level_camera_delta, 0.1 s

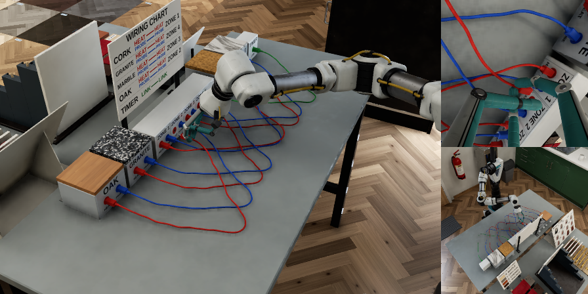R -79 874 1137, -41 89 21, -79 -45 41, 23, tips 0 38 172, 6 3 199, -8 3 199. Base. Camera 936, 0 62 78, 100 0 0

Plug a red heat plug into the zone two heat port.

R501515535500500500501t500500500i484498494m515498495 B500500500
